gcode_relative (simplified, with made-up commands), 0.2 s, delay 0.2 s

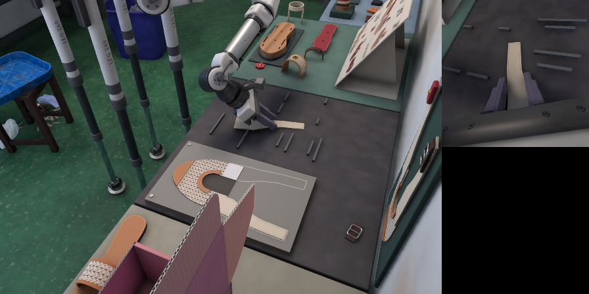R 699 -43 799, 57 45 -69, 60 -80 -3, 30. Base. Camera 1099 -760 1485, -46 55 -69, 80 60 -5

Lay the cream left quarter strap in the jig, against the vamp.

G91 G1 X11.5 Y-20.5 Z21.3 A0.2 B-0.4 C-1.9 S25.3
